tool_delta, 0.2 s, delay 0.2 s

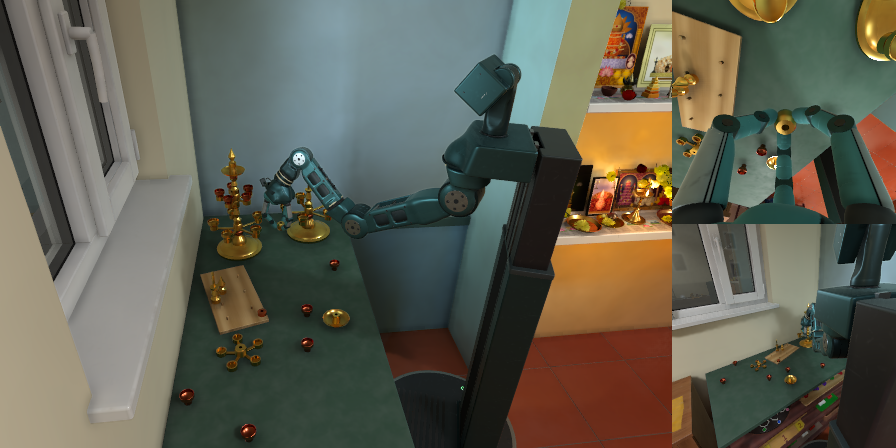R -158 827 1367, 0 100 -1, 98 0 21, 20, tips 0 -18 152, 17 10 152, -16 9 152. Base. Camera 1019, 2 51 86, 100 -3 0

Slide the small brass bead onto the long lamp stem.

R581546455500501518486t500511495i484491492m516491491
